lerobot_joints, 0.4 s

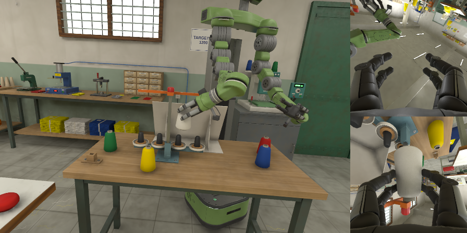R joints 30 37 15 38 70 148 139, 394 -582 261, -70 -42 -58, 52 -86 0, 50, tips 18 -32 146, 18 34 146, -18 30 146, -18 -29 146. L joints -11 -1 41 25 -83 86 -45, 549 -104 305, 32 -89 32, 93 25 -26, 71, tips 18 43 147, 18 -43 147, -18 -43 147, -18 43 147. Torso joints 835. Base. Camera 1097 -974 452, -87 42 -25, 42 90 6
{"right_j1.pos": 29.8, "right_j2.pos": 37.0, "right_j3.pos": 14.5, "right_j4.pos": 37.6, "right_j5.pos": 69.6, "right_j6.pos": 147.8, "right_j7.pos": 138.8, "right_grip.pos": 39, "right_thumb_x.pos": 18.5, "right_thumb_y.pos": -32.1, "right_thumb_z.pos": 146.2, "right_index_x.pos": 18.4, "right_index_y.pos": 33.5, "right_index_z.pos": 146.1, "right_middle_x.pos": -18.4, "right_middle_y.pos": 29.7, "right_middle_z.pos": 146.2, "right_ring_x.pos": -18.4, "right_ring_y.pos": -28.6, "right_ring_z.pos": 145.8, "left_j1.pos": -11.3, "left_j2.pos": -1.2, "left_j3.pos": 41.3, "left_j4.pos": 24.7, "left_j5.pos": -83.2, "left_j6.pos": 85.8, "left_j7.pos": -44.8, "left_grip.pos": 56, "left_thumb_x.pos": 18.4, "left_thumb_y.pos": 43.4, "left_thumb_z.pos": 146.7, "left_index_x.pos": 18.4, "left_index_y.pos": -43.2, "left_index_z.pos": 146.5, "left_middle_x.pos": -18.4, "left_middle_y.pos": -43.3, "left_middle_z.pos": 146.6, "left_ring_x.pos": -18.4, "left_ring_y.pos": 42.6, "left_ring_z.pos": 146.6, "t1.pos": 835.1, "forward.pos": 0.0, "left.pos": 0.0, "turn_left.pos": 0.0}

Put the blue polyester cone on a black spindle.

{"right_j1.pos": 28.1, "right_j2.pos": 27.9, "right_j3.pos": 13.2, "right_j4.pos": 45.0, "right_j5.pos": 72.4, "right_j6.pos": 146.4, "right_j7.pos": 143.6, "right_grip.pos": 28, "right_thumb_x.pos": 18.3, "right_thumb_y.pos": -14.6, "right_thumb_z.pos": 141.5, "right_index_x.pos": 19.4, "right_index_y.pos": 7.7, "right_index_z.pos": 138.3, "right_middle_x.pos": -17.4, "right_middle_y.pos": 4.9, "right_middle_z.pos": 138.3, "right_ring_x.pos": -17.4, "right_ring_y.pos": -5.5, "right_ring_z.pos": 138.8, "left_j1.pos": -13.5, "left_j2.pos": -8.1, "left_j3.pos": 53.4, "left_j4.pos": 23.6, "left_j5.pos": -113.2, "left_j6.pos": 68.5, "left_j7.pos": -27.4, "left_grip.pos": 56, "left_thumb_x.pos": 18.1, "left_thumb_y.pos": 43.9, "left_thumb_z.pos": 147.1, "left_index_x.pos": 18.4, "left_index_y.pos": -43.5, "left_index_z.pos": 146.7, "left_middle_x.pos": -18.4, "left_middle_y.pos": -43.9, "left_middle_z.pos": 146.8, "left_ring_x.pos": -18.4, "left_ring_y.pos": 42.0, "left_ring_z.pos": 146.5, "t1.pos": 835.1, "forward.pos": 0.0, "left.pos": 0.0, "turn_left.pos": 0.0}
